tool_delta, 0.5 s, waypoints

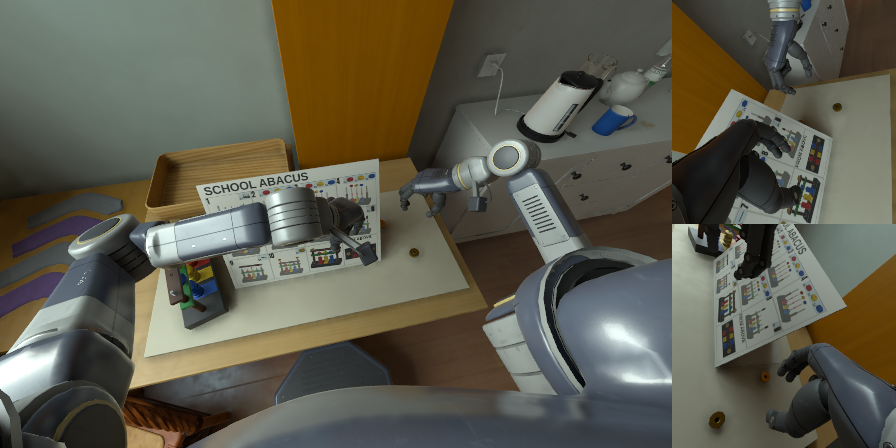R 213 519 377, 0 100 -1, -89 0 46, 46, tips 15 16 125, 24 77 126, 6 77 125, -10 40 66, -21 39 59. L 20 477 267, 0 100 0, -57 0 -82, 46, tips 14 -16 125, 24 -77 126, 6 -77 126, -10 -40 66, -22 -39 59. Base. Head -11 57. Camera 690, 0 84 54, 100 0 0

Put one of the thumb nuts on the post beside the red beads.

R377491547500499542499t500500500i500500500m500500500r500500500l500500500 L591405564500501496499t500500500i500500500m500500500r500500500l500500500 B500500500 E499500
